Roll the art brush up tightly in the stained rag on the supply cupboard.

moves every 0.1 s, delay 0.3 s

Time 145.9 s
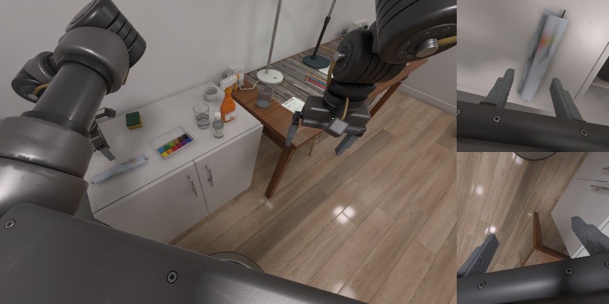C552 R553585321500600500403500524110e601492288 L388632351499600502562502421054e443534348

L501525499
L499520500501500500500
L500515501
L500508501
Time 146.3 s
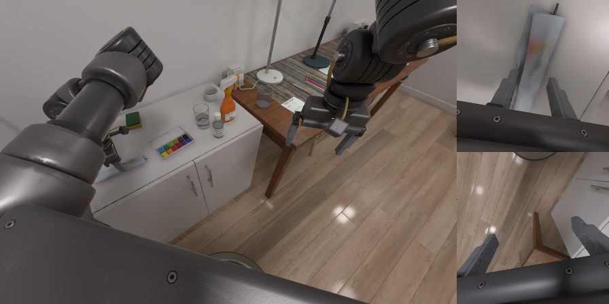C552 R553585321500600500403500524110e601492288 L391647348495600506556508418044e447545349

L500503500
hold
L500501500500500500494
hold
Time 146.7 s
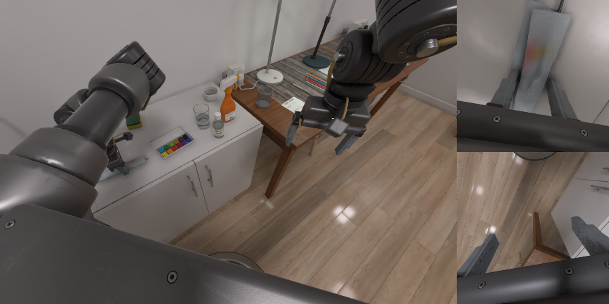C552 R553585321500600500403500524110e601492288 L391653348495600507556509418044e446551349

L500501500500500500494
L499501500500500500494
hold
L499501500501500500494
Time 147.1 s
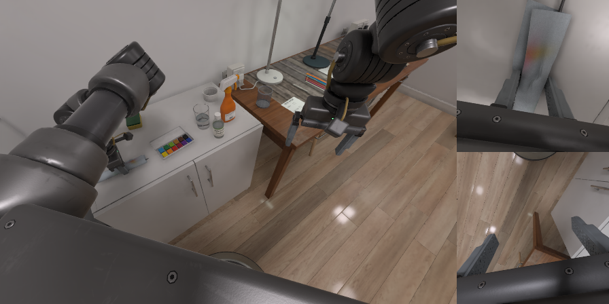C552 R553585321500600500403500524110e601492288 L391653348495600507556509418038e446551349

hold
L500500500500500500494
hold
L500500501500500500494
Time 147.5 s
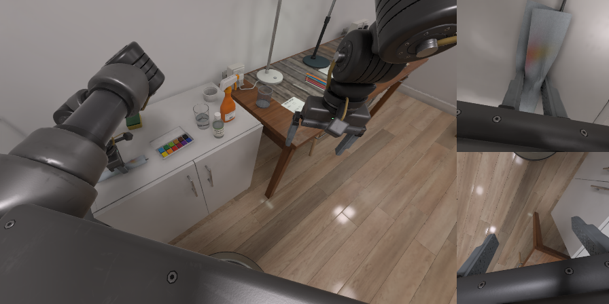C552 R553585321500600500403500524110e601492288 L391653348495600507556509418026e445551349

L500500500
L500501500500500500495
hold
L500501500500500500497
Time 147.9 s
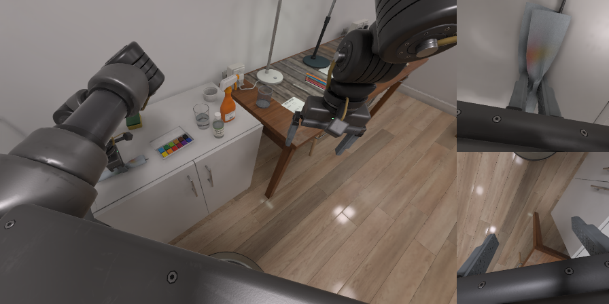C552 R553585321500600500403500524110e601492288 L391653348495600507556509418015e446551349

hold
L500501500500500500497
hold
L500501500498500498500
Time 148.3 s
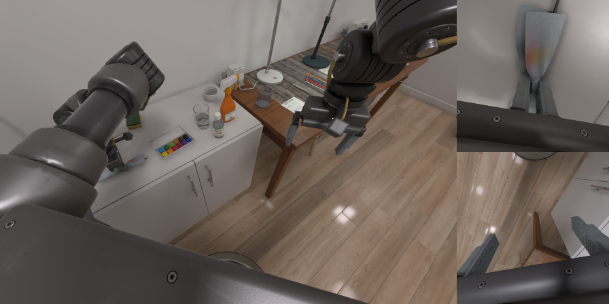C552 R553585321500600500403500524110e601492288 L391653349495600507556509418010e446551349

L500501501495500496500
L499500502490500493500
L498500502486500491500
L498499502484500489500
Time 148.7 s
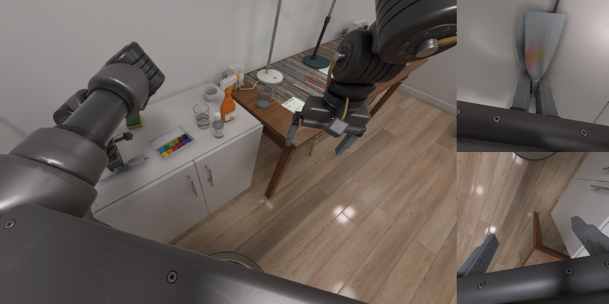C552 R553585321500600500403500524110e601492288 L391653349496600506556507418010e444551350

L498499502484500488497
L498499503484500489500
L498499503484499489500
L498500503485499489500
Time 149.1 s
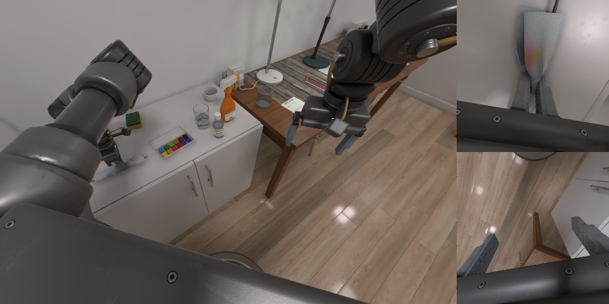C552 R553585321500600500403500524110e601492288 L391653349507599489556487418009e436550350

L497500503485499489500e442508486
Re500500500 L497500503489500492500
L497500503493500495500
hold
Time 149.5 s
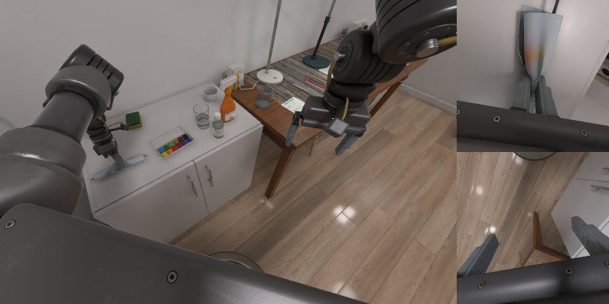C552 R553585321500600500403500524110e601492288 L390652351523592467552460425009e418553348

hold
L501501500500499500497
L500501500500499500504
hold
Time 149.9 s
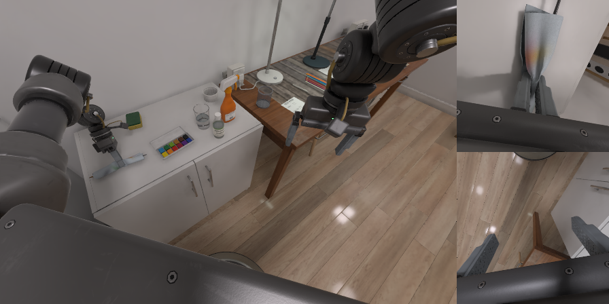C552 R553585321500600500403500524110e601492288 L389652351530585456548447430009e403555343

hold
L501501500
hold
hold
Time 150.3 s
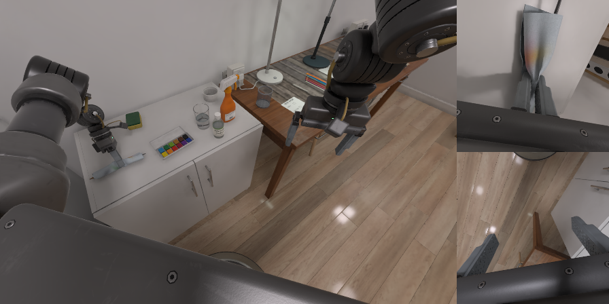C552 R553585321500600500403500524110e601492288 L389651351531585456549447431008e402555343

L500499500501501500520
L500497501502501500500
L500499501
L500500502
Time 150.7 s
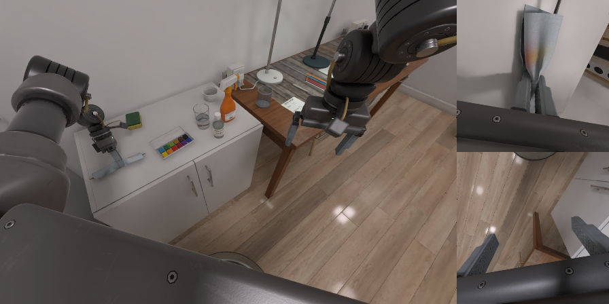C552 R553585321500600500403500524110e601492288 L389651351530585456549447431008e402555343

L498496503502500501500
L497490504504500502500
L496482507506500504500
L495478508507500505532
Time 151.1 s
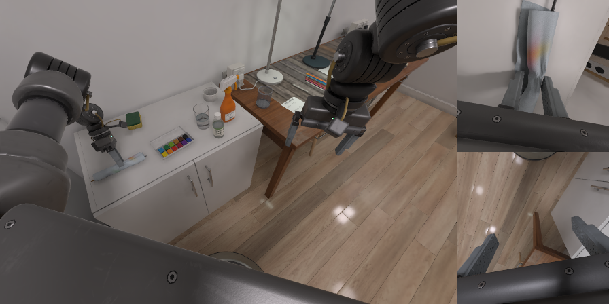C552 R553585321500600500403500524110e601492288 L389650352530585458548448429028e404553344

L496480506507500505500
L498483503508499506500
L499480501512497509500
L500474498516495512500
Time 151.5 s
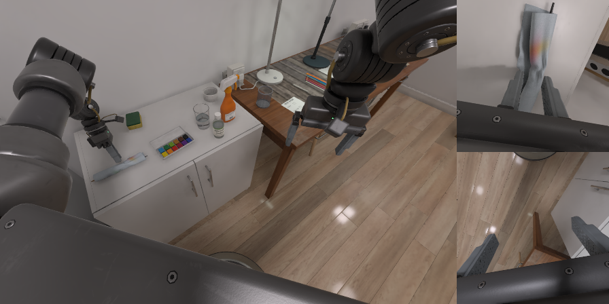C552 R553585321500600500403500524110e601492288 L387643355525590465551457425039e412545346

L500470497517495514500
L500471496516495514500
L500478497512497510500e532479497
L499487498507498506500e518486497
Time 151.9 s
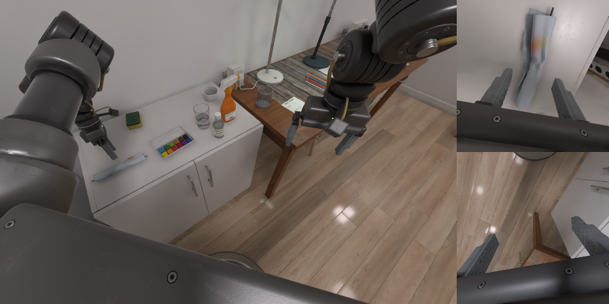C552 R553585321500600500403500524110e601492288 L387636355516597481558475422060e426537348

L498495499503499503500
hold
hold
hold
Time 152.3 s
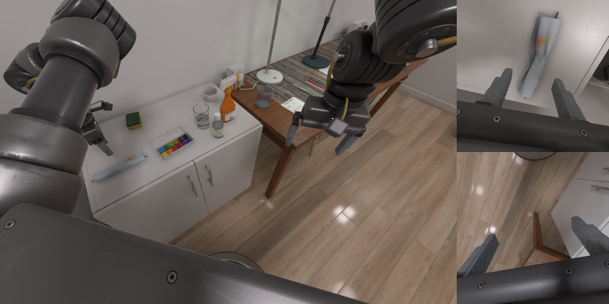C552 R553585322500600500403500524110e601492289 L386626354501600500564499423060e439528347

hold
hold
hold
hold
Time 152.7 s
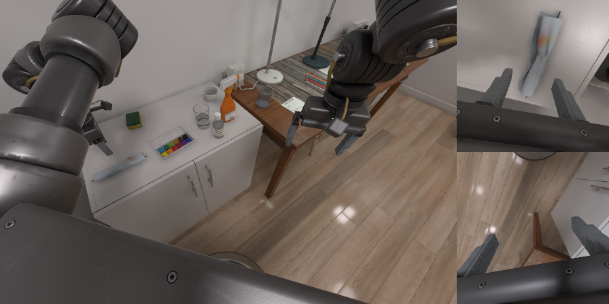C552 R553585321500600500403500524110e601492288 L386626354500600500564500423060e440528347

hold
hold
hold
hold
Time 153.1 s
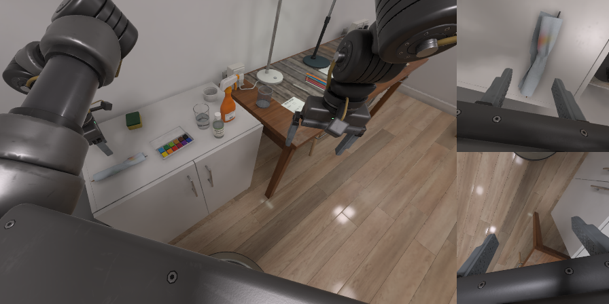C552 R553585321500600500403500524110e601492288 L386626354500600500564500423060e440528347

hold
hold
hold
hold
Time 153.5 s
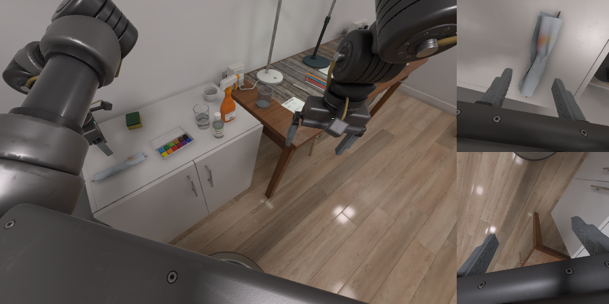C552 R553585321500600500403500524110e601492288 L386626354500600500564500423060e440528347

done
